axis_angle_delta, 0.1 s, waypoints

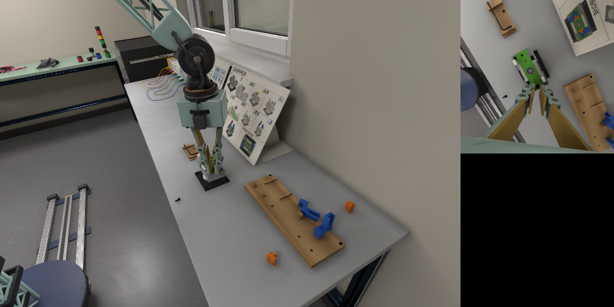R 870 -222 98, 0 0 -100, 82 -57 0, 14. Base. Camera 696 -780 557, 32 75 -58, 89 -45 -8

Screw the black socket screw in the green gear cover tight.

position: 0.4 -0.2 0.0; rotation: 0.00 0.00 1.00 26.0; gripper: 0.0
base: 0.0 0.0 0.0
